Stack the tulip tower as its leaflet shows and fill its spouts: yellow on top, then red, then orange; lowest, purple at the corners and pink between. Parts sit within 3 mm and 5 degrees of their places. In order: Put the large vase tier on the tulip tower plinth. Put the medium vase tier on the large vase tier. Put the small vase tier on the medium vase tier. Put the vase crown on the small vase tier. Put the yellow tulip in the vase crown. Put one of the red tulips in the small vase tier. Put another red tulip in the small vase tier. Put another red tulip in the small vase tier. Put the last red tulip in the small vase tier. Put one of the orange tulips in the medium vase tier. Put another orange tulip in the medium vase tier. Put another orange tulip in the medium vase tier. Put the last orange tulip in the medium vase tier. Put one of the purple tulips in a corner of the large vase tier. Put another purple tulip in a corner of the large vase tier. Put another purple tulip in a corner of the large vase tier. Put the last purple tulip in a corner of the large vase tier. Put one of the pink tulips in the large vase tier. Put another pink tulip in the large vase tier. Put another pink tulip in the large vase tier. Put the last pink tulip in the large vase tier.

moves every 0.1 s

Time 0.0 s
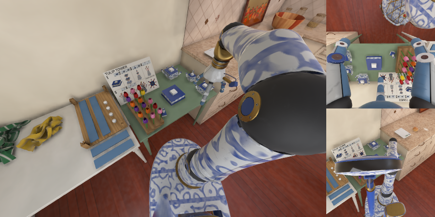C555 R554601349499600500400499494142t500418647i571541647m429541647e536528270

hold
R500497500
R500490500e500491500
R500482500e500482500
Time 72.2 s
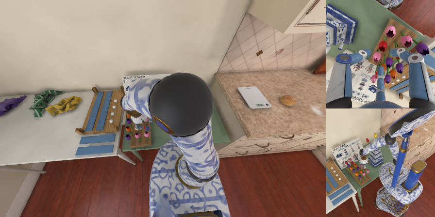C555 R468652331508598516401509494050t500467647i529517646m471517647e504534278

R497512497
hold
hold
R500500500
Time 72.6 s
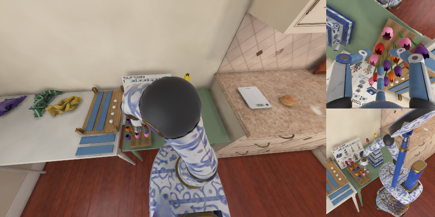C555 R467655330508598516401509494050t500467647i529517646m471517647e501535278

R500502500t500503500i498499500m503499500
R501510503m503498499
R503519506t500506498i493496498m508496497
R503525506t500501500i499500500m501499500
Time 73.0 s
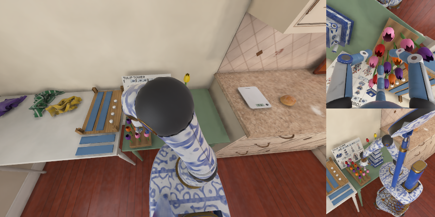C555 R468660331508598516401509494043t500470646i526515646m475515646e498537280

R503526505t500503499i496498499m503498499
R502523504t500498501i502501501m497501501
R502518503t500499501m498501501
R501509501i502501501
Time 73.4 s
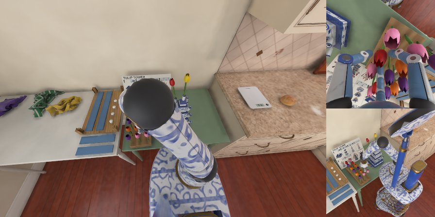C555 R469670333508598516401509494042t500470646i525515646m475514646e491542285

hold
R501500500
hold
Rt500503500i498499500m502499500
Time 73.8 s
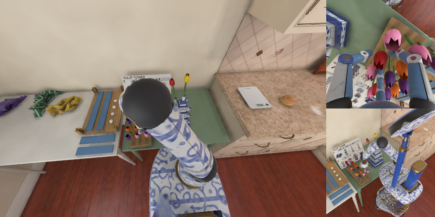C555 R469671333508598516401509494044t500470647i526515647m474515646e491542285

R500499500t500509500i493496500m507496500
R500498500t500513500i490494500m510494500
Rt500512500i490494500m510494500
R500498500t500501499i498499499m501500499
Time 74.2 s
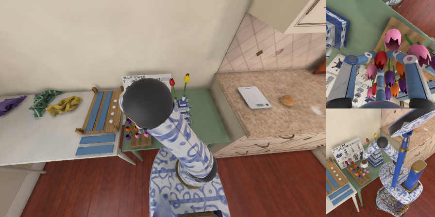C555 R469670333508598516401509494029t500479648i521513648m480511648e491542285

Rt500504497i494495496m505497497
R500498500t500507495i490493493m509495494
R500491500t500509496
R500482500i490493495
